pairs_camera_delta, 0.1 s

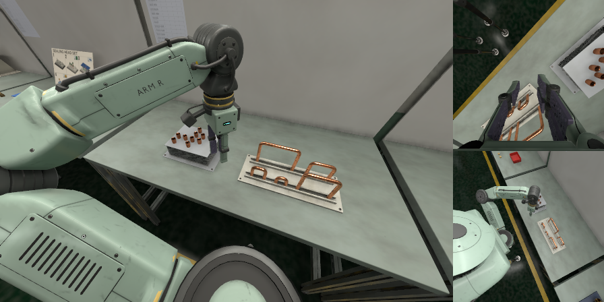R -17 2 430, -1 72 69, -42 -63 65, 33. Base. Camera 491, 0 -72 -70

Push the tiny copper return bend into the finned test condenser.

position x=+46 y=+4 z=+8 rotation rx=+0.0 ry=+7.2 rz=+6.3 | base forward=+0 left=+0 turn_left=+0.0
